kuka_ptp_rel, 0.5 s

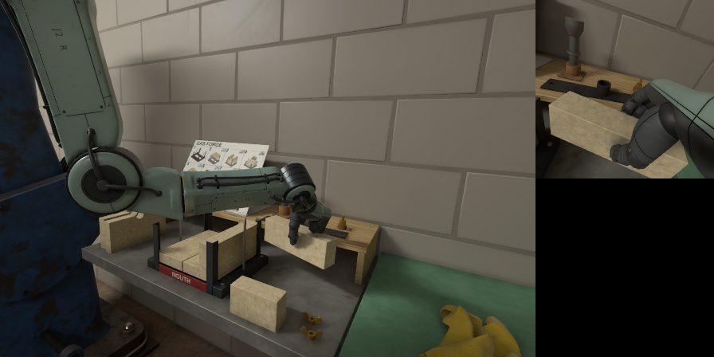R joints 22 4 89 38 -57 -26, 620 -57 931, 17 35 -92, 98 -2 17, 45, tips 19 23 149, 31 87 150, 8 87 149, -14 51 70. Torso joints 824. Base. Camera 27 -512 1222, 69 70 -17, 72 -70 4

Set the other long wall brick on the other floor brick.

PTP_REL {A1 -11.48, A2 -10.71, A3 26.34, A4 -24.45, A5 -5.42, A6 35.37}
GRIP(30.1)
SET_ring({ring_x -0.1, ring_y 0.9, ring_z -1.4})
